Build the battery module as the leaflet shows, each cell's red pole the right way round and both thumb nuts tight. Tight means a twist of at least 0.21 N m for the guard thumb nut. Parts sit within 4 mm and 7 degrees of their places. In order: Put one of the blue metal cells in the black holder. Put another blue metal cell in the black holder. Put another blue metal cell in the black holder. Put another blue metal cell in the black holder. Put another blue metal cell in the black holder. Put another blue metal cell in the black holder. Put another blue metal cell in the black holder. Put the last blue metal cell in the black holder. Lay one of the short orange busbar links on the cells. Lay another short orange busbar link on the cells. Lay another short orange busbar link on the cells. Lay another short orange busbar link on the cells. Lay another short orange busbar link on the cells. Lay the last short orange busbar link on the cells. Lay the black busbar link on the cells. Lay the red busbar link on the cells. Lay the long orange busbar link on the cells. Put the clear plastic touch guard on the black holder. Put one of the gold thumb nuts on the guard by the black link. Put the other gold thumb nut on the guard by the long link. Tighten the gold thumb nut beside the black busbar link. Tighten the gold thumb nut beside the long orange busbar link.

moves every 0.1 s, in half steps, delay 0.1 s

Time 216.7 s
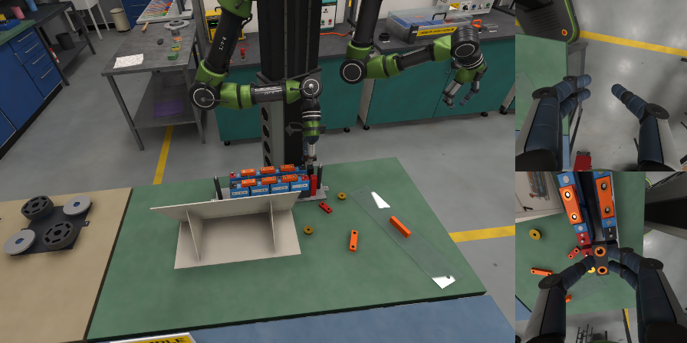C542 R532670454499600499496500600015t500484645i512515646m488516646e446609469 L671646491500600500599500517029t500524645i512478646m488478646e584622527

R496536518502492499500
hold
hold
hold
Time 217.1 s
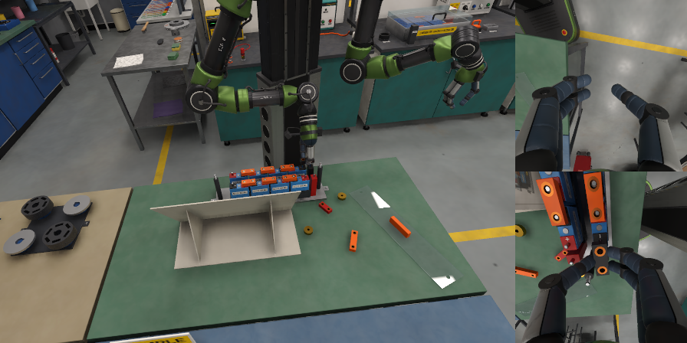C542 R532676457500600500491500600015t500484645i512515646m488516646e445608467 L671646491500600500599500517029t500524645i512478646m488478646e584622527

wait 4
R500500500
hold
hold
R500500500
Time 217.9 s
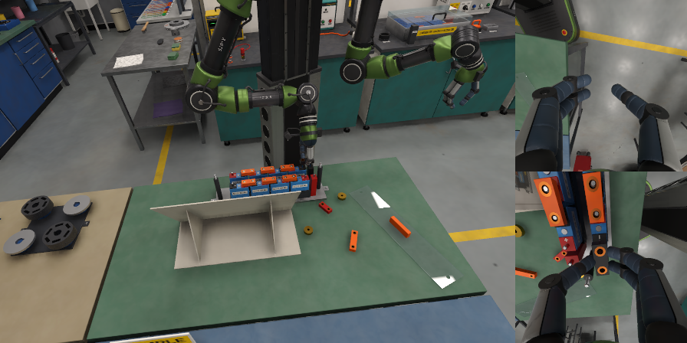C542 R532676456500600500491500600015t500484645i512515646m488516646e445608467 L671646491500600500599500517029t500524645i512478646m488478646e584622527

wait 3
R500504500
R500508500503502500500
R500510500504502502500
R498512501
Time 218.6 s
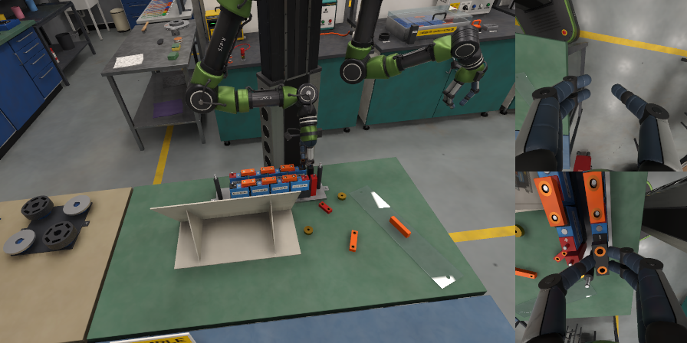C542 R532677456500600501491499600015t500484645i512515646m488516646e445609468 L671646491500600500599500517029t500524645i512478646m488478646e584622527

R498512501
R498514501
R500512500
R501512502
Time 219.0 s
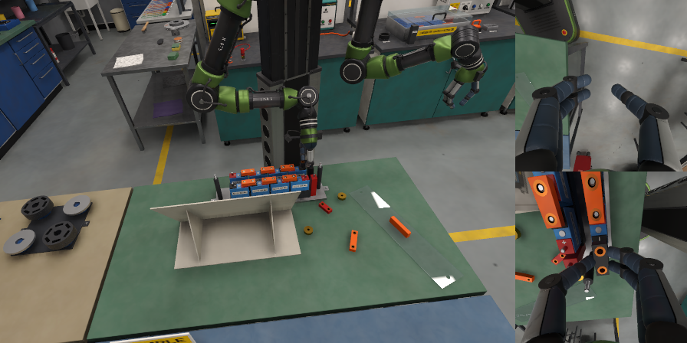C542 R532679456499600502492498600015t500484645i512515646m488516646e446609469 L671646491500600500599500517029t500524645i512478646m488478646e584622527

R501512502
R500512503
R498514501
R498512501
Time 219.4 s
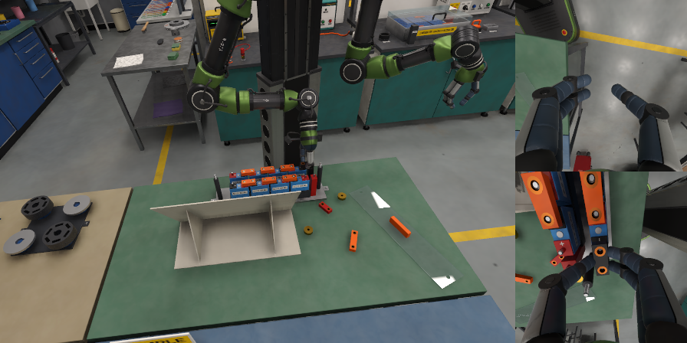C542 R532681456499600502492498600015t500484645i512515646m488516646e446609469 L671646491500600500599500517029t500524645i512478646m488478646e584622527

hold
R500504500
hold
Rt500513495i500487495
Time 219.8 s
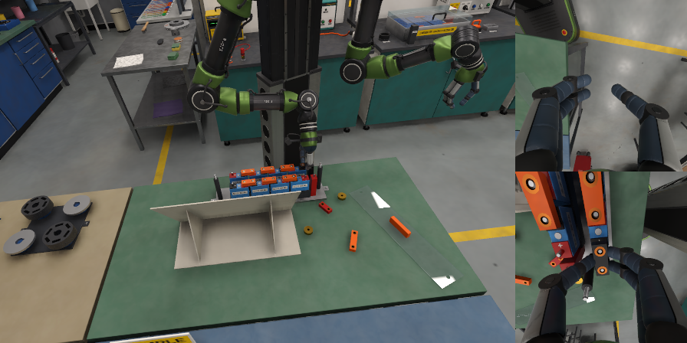C542 R532682456499600502492498600015t500484645i512515646m488516646e446609469 L671646491500600500599500517029t500524645i512478646m488478646e584622527

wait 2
Rt500507498i500493498m500494498
R500500500t500501500i500500501m500499500
Rt500498500i500502500m500501500
R500498500t500497500i500503500m500503500
R498492501t500496500i500503500m500504500
R498482501500502500500t500501500i500499500m500500499
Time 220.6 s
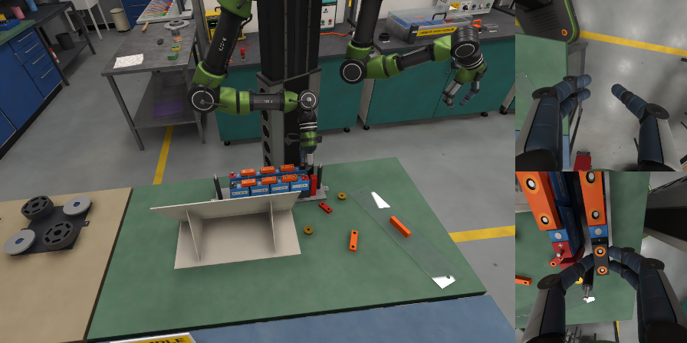C542 R532682456499600502492498600020t500481645i512518647m488518646e446609469 L671646491500600500599500517029t500524645i512478646m488478646e584622527

R500468500500508500500t500495500i500506500m500505500
R502458499500516500500t500495500m500505500
R502456496500528500500i500506500
R503460495500538500500t500497501
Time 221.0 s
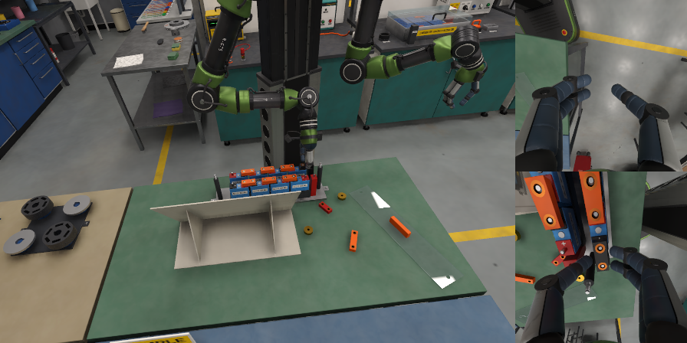C542 R532677456499600502496498600029t500476645i512523647m488523646e447609469 L671646491500600500599500517029t500524645i512478646m488478646e584622527

R505468491498546501500
R506474488498550501500m500501500
R507478487497552500500
R507480487496552495500
